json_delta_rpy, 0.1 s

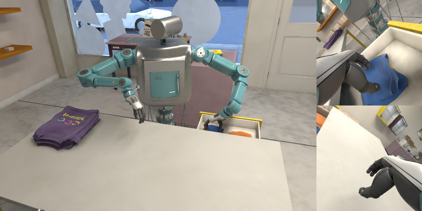R 445 -169 923, 5 3 -100, 85 52 5, 49, tips 15 15 124, 22 79 125, 5 79 125. L 340 303 745, -1 -1 -100, 32 95 -1, 56, tips 15 -12 124, 21 -83 126, 4 -82 126. Base. Camera 1570 -64 1618, -88 1 -48, 3 100 -4

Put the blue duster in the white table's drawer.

{"left": {"position": {"x": 0.9, "y": -0.7, "z": -4.4}, "grip": 0.65}}
